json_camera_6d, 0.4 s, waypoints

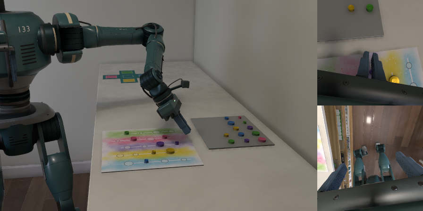R -446 -69 907, 0 95 33, -90 15 -42, 110. L 95 82 1165, 57 80 16, -19 32 -93, 7. Base. Camera 510, 0 -95 -33
{"right": {"position": [-0.446, -0.069, 0.907], "rotation": [0.444, 0.291, -0.847, -0.896, 0.149, -0.419], "gripper": 0.110}, "left": {"position": [0.095, 0.082, 1.165], "rotation": [0.798, -0.501, -0.335, -0.189, 0.319, -0.929], "gripper": 0.007}, "base": [0.000, 0.000, 0.000]}

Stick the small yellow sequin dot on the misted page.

{"right": {"position": [-0.446, -0.069, 0.907], "rotation": [0.444, 0.291, -0.847, -0.896, 0.148, -0.419], "gripper": 0.110}, "left": {"position": [0.219, 0.067, 1.205], "rotation": [0.791, -0.483, -0.376, -0.243, 0.316, -0.917], "gripper": 0.029}, "base": [0.000, 0.000, 0.000]}
